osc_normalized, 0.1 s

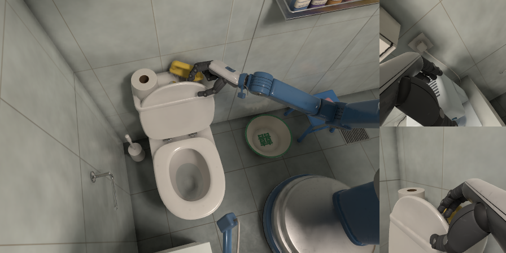R 602 -686 864, 71 -9 -70, 31 -85 43, 54, tips 21 29 177, 33 104 178, 9 104 178, -14 57 94, -31 56 85. L 834 -10 1252, 0 0 -100, -100 0 0, 136, tips 22 15 175, 30 -149 177, 6 -149 178, -18 -150 173, -40 -147 146. Camera 772 -91 1849, -9 -39 -92, -97 23 0

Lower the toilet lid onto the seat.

[0.004, -0.002, -0.005, 0.000, 0.000, 0.000, 0.20, 0.000, 0.000, 0.000, 0.000, 0.000, 0.000, 0.000, 0.000, 0.000, 0.000, 0.000, 0.000, 0.000, 0.000, 0.000, 0.000, 0.000, 0.000, 0.000, 0.000, 0.000, -1.00, 0.000, 0.000, 0.000, 0.000, 0.000, 0.000, 0.000, 0.000, 0.000, 0.000, 0.000, 0.000, 0.000, 0.000, 0.000]
